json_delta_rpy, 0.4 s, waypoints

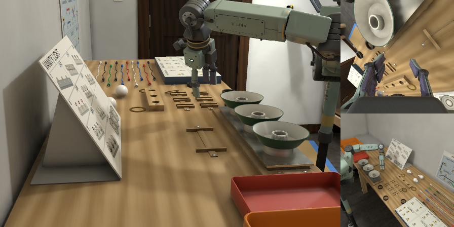R 642 -39 971, -25 -37 -90, 74 53 -42, 63. Base. Camera 1029 1040 1253, -24 -92 -31, -97 25 1

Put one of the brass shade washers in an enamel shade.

{"arm": {"position": {"x": 33.4, "y": -136.8, "z": -17.0}, "rotation": {"roll": 1.0, "pitch": -7.8, "yaw": -6.3}}, "base": {"forward": 0.2, "left": 0.2, "turn_left": 0.0}}
